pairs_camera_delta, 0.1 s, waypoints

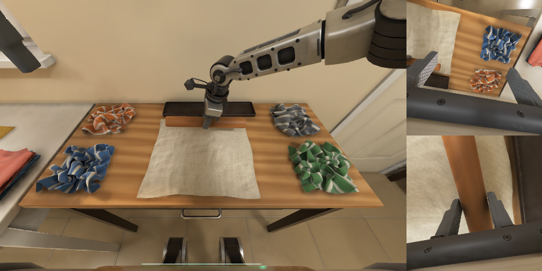R 10 -56 540, -22 52 82, 3 -84 54, 42. L -274 -90 170, 0 65 76, -100 0 0, 110. Base. Head 0 50. Camera 1253, 0 -65 -76

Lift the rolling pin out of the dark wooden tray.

R: position x=-8 y=+48 z=-39 rotation rx=-4.2 ry=-0.5 rz=-0.9 grip=-9 | L: position x=+1 y=-1 z=+0 rotation rx=+0.1 ry=+0.0 rz=+0.0 | head pan=+0.1 tilt=-0.1
